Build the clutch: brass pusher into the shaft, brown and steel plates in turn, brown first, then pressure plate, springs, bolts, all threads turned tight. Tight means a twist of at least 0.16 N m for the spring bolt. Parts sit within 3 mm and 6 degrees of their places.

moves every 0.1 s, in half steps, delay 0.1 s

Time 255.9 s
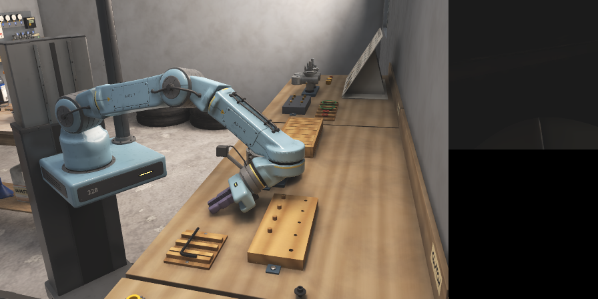C520 R489613460414551490512500401018e473556511

hold
hold
hold
R500490500
R500476503
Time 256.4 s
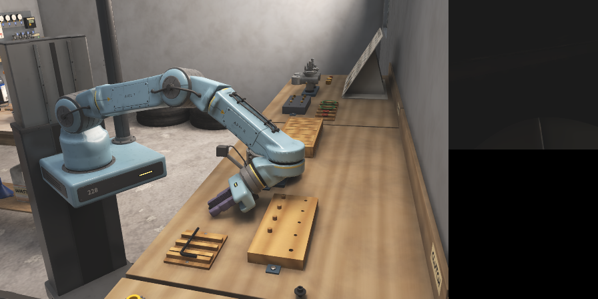C520 R489612460414551490512500401030e473556511

R500470503492510491500
R499472502483526480500
R496482499474538471500
R496492499469544465500
R498498499467546463500
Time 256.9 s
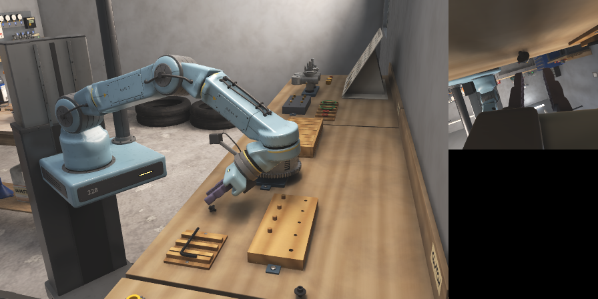C520 R488606460425566500484482403030e468544508

R498498499467546463500
R500500497466548462500
R500498497466548462500
R500498497467548463500
R500498497472550464485
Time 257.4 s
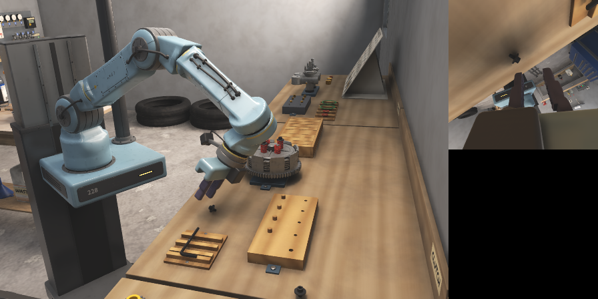C520 R487606460453588503437469429030e457527508

R499496494476554465500
R499496494481554466500
R499498494486556465500
R496498495492558464500
R498498496498558466500
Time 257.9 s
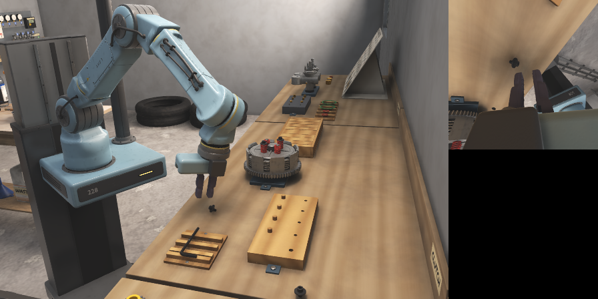C520 R487606458487599503403488477015e446515508

R500498497501560466500
R498498496504558468500
R498498496508556469500
R498498496514558468500
R497498498518556469500
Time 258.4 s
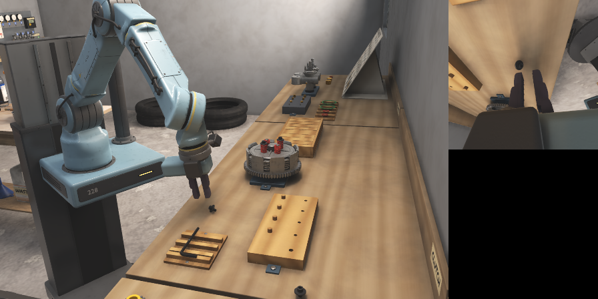C520 R487605458521598507407517533015e436508506

R497498498521556468500
R498498496524556468500
R496500495527554467500
R495500496531550468500
R495502496535548469500
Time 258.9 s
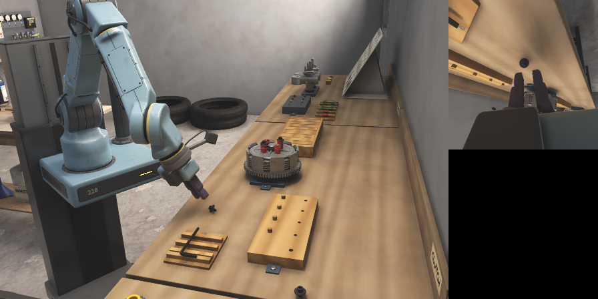C520 R486605457553584509445526579015e423507499

R494504495538546469500
R494504495539542471500
R494502495537538473500
R495502496531530478500
R495502496522520484500
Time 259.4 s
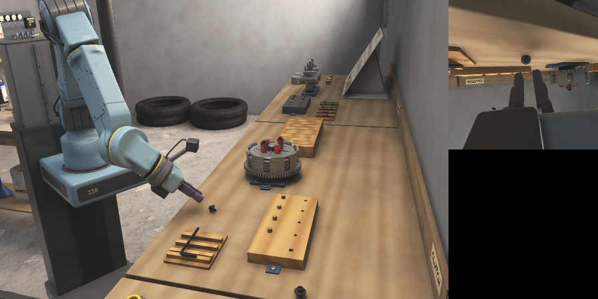C520 R484606455576564510484504599015e413510489

R500500500512510491500
hold
R500500500
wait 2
R504506501
R512516504500496500500
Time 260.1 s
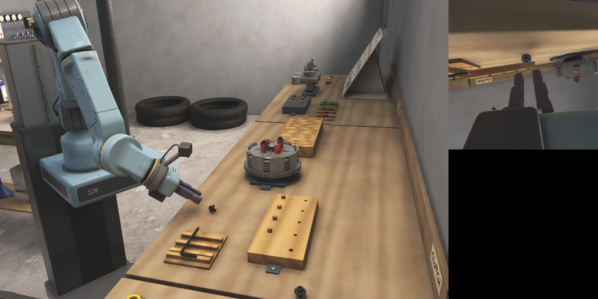C520 R484606455579561509488500599015e412512488

R519524504
R522526504498496499500
R521522505
R515518506
R508510506
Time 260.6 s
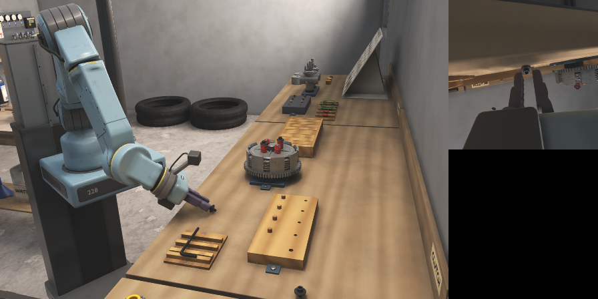C520 R489612456579560511485500599015e415517484

hold
hold
R500500500502500501485
hold
hold
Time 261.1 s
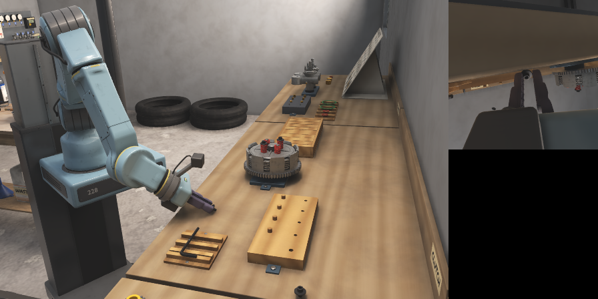C520 R490613457579561512486500599011e416517484

hold
hold
hold
R500484500497500500500
R502468501493494500500
